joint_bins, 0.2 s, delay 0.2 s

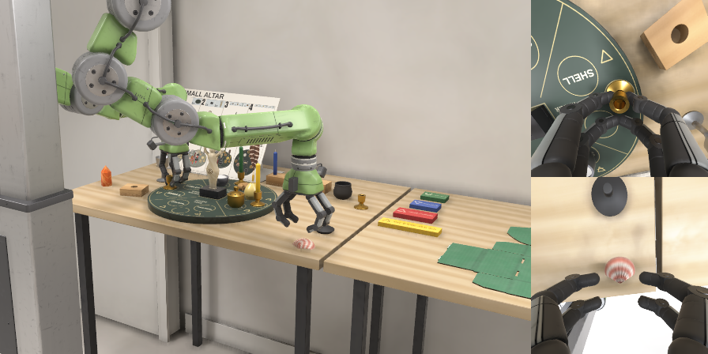R joints 40 -29 75 46 145 111 -159, 370 -433 49, 2 0 -100, -12 -99 0, 49, tips 18 -32 132, 18 33 131, -18 33 132, -18 -33 132. L joints -12 9 45 35 35 -108 -64, 561 96 40, 0 0 -100, 35 94 0, 10, tips 18 13 146, 18 -13 146, -18 -6 142, -18 5 143. Torso joints 781. Base. Camera -901 -1049 563, 84 47 -27, 50 -87 1

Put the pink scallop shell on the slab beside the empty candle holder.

128 134 116 125 134 116 134 100 128 128 128 128 128 128 128 128 128 128 128 128 128 127 129 128 129 127 129 33 128 130 128 128 126 128 128 126 128 128 130 128 128 128 128 128
